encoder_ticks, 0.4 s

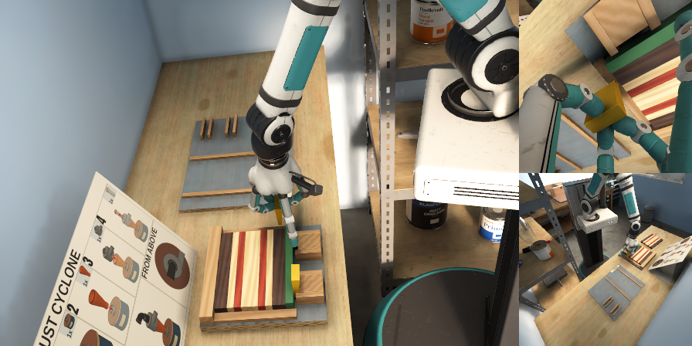R joints -27 26 128 -21 25 31, 448 152 106, 10 -12 -99, 96 26 7, 15, tips 0 -16 132, 97 -32 140, 8 12 132, -9 13 132, -98 -32 140. Torso joints 715. Base. Camera 116 982 985, 30 -69 -66, -95 -28 -14
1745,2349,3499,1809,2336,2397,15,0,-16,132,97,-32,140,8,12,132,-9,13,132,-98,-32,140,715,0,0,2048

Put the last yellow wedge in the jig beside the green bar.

1636,2336,3525,1791,2342,2522,0,0,-13,131,97,-32,140,8,10,131,-8,11,131,-98,-32,140,715,0,0,2048
